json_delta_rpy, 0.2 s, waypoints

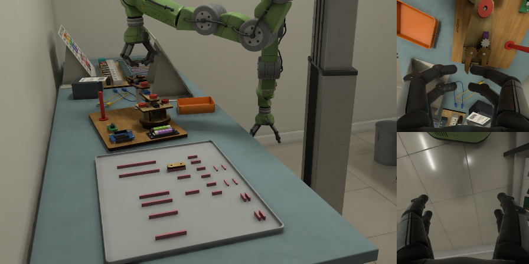R 71 -459 518, 0 0 -100, 99 13 0, 126, tips 18 -74 147, 18 74 147, -18 74 147, -18 -74 147. L 579 -20 1003, -2 -4 -100, 84 55 -4, 20, tips 18 19 131, 18 -18 130, -18 -18 131, -18 18 131. Base. Camera 246 1480 1314, 8 -93 -36, -100 -7 -3

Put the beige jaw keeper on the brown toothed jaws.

{"right": {"position": {"x": 0.5, "y": 0.6, "z": 0.3}, "rotation": {"roll": -0.1, "pitch": 0.2, "yaw": 0.2}, "thumb": {"thumb_x": 0.0, "thumb_y": 0.1, "thumb_z": 0.0}, "index": {"index_x": 0.0, "index_y": -0.1, "index_z": 0.0}, "middle": {"middle_x": 0.0, "middle_y": -0.1, "middle_z": 0.0}, "ring": {"ring_x": 0.0, "ring_y": 0.1, "ring_z": 0.0}}, "left": {"position": {"x": 0.9, "y": 0.3, "z": 5.2}, "rotation": {"roll": 2.8, "pitch": -0.7, "yaw": 0.0}, "thumb": {"thumb_x": 0.0, "thumb_y": 0.1, "thumb_z": 0.7}, "index": {"index_x": 0.0, "index_y": -0.1, "index_z": -0.1}, "middle": {"middle_x": 0.0, "middle_y": -0.1, "middle_z": -0.1}, "ring": {"ring_x": 0.0, "ring_y": -0.1, "ring_z": -0.1}}, "base": {"forward": 0.2, "left": 0.2, "turn_left": 0.0}}
